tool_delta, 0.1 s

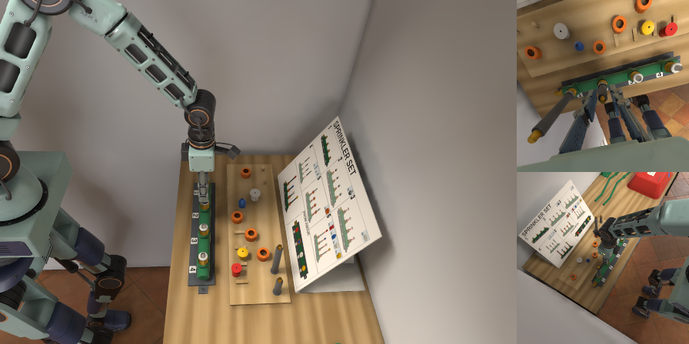R -93 785 670, 0 100 0, 7 0 -100, 31. Base. Camera 912, 6 72 69, 100 -8 0

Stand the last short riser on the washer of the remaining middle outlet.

R500500497500500500501 B500500500
